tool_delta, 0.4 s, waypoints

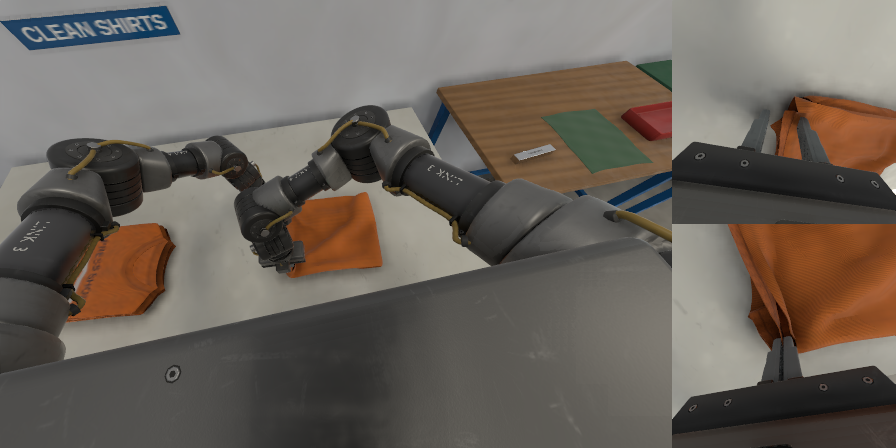R -138 667 223, -1 100 8, 99 0 14, 2. L -203 704 426, 25 97 3, 96 -26 14, 39. Base. Head -12 62. Camera 729, 0 88 47, 100 0 0

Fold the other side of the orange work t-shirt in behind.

R500500500500500500499 L499507500500500500481 B500500500
